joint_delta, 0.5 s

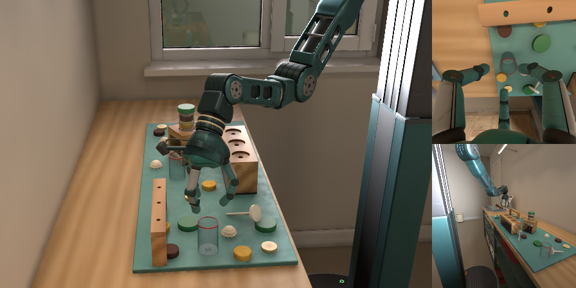R joints -40 40 66 10 -66 164, 514 390 155, 2 2 -100, -57 -82 -3, 59, tips 0 -38 152, 33 19 153, -33 19 153. Torso joints 787. Base. Camera 600 1333 703, -10 -91 -40, -99 11 0

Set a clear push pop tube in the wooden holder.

R500492431504560487500t500500499i501500499m499500499
